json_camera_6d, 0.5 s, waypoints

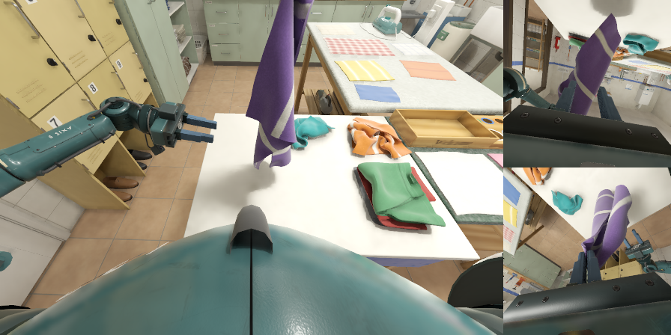R 73 -261 225, -4 22 97, -54 81 -21, 4. L -103 -90 458, 98 16 14, 4 -78 62, 40. Base. Head 0 52. Camera 1333, 0 -62 -78
{"right": {"position": [0.073, -0.261, 0.225], "rotation": [0.838, 0.539, -0.083, -0.544, 0.813, -0.207], "gripper": 0.004}, "left": {"position": [-0.103, -0.090, 0.458], "rotation": [-0.214, 0.599, 0.772, 0.041, -0.784, 0.619], "gripper": 0.040}, "base": [0.000, 0.000, 0.000], "head": [-0.001, 0.901]}

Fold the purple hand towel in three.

{"right": {"position": [0.073, -0.261, 0.224], "rotation": [0.837, 0.541, -0.083, -0.545, 0.813, -0.205], "gripper": 0.000}, "left": {"position": [-0.087, -0.105, 0.419], "rotation": [-0.179, 0.603, 0.777, 0.041, -0.785, 0.618], "gripper": 0.040}, "base": [0.000, 0.000, 0.000], "head": [-0.001, 0.901]}
